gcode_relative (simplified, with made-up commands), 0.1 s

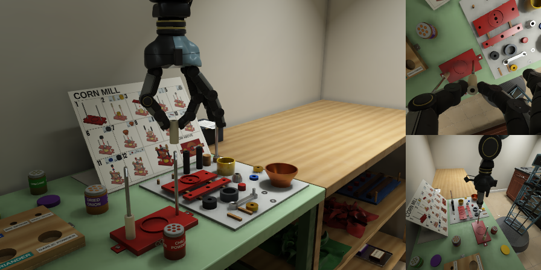R 671 -141 242, 0 0 -100, -78 -62 0, 13, tips 0 -21 175, 30 96 176, 0 15 177, -30 95 176. Camera 320 546 431, 37 -89 -28, -92 -38 -1

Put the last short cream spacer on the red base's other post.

G91 G1 X0.2 Y-0.3 Z-4.1 A0.0 B0.0 C0.0 S0.1
